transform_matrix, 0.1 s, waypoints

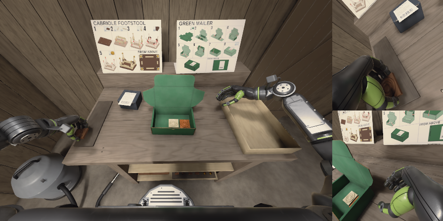R 513 -286 1014, -17 75 -64, 97 23 1, 37, tips 15 21 124, 21 73 125, 4 73 125, -12 73 122, -27 76 109. L 378 411 935, 1 1 -100, -100 -1 -1, 52, tips 15 -8 124, 21 -76 125, 4 -76 126, -12 -71 121, -27 -70 109. Base. Head 0 49. Camera 100 0 1410, 66 0 -75, 0 -100 0
right matrix: -0.154 0.973 -0.171 0.513 0.625 0.230 0.746 -0.286 0.765 0.008 -0.644 1.014; gripper: 0.037; thumb: 0.015 0.021 0.124; index: 0.021 0.073 0.125; middle: 0.004 0.073 0.125; ring: -0.012 0.073 0.122; little: -0.027 0.076 0.109
left matrix: 0.013 -1.000 0.008 0.378 -1.000 -0.013 0.010 0.411 -0.009 -0.008 -1.000 0.935; gripper: 0.052; thumb: 0.015 -0.008 0.124; index: 0.021 -0.076 0.125; middle: 0.004 -0.076 0.126; ring: -0.012 -0.071 0.121; little: -0.027 -0.070 0.109
base: 0.000 0.000 0.000
head: -0.002 0.851

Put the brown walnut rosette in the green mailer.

right matrix: -0.156 0.973 -0.168 0.513 0.627 0.229 0.745 -0.287 0.764 0.011 -0.646 1.014; thumb: 0.015 0.021 0.125
left matrix: 0.018 -1.000 0.009 0.403 -1.000 -0.018 0.008 0.377 -0.008 -0.010 -1.000 0.961; gripper: 0.037; thumb: 0.015 -0.031 0.122; index: 0.020 -0.062 0.123; middle: 0.004 -0.065 0.123; ring: -0.012 -0.069 0.121
base: 0.001 0.000 0.000
head: 0.004 0.838
